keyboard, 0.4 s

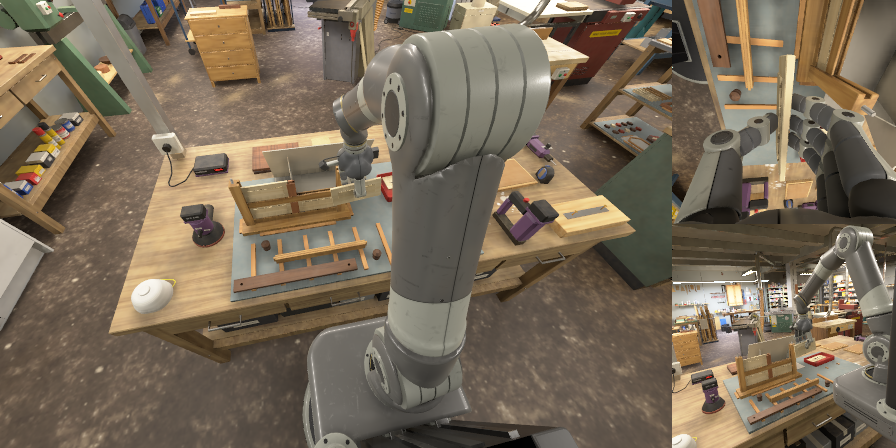R 64 580 580, 8 99 13, -22 -11 97, 8, tips 0 -18 176, 30 13 179, 0 13 178, -30 13 178. Base. Head -11 53. Camera 847, 0 80 60, 100 0 0

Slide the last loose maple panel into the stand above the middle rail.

> a65 r52 w24 i1 l4 x8
